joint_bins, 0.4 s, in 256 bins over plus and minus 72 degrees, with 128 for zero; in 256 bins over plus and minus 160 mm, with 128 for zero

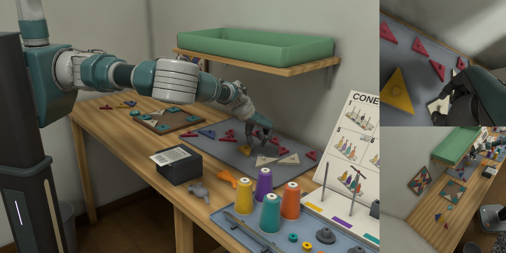R joints 79 118 -100 106 55 -45 61, 291 -644 66, 1 0 -100, 59 -81 0, 12, tips 15 28 124, 15 66 126, 7 43 74, -10 40 66, -21 39 60. Torso joints 653. Base. Camera -732 -727 558, 88 28 -39, 29 -96 -3

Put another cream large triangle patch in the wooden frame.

128 129 127 122 131 132 124 32 128 128 128 128 128 128 128 128 128 128 128 128 128 128 128 128 128 128 128
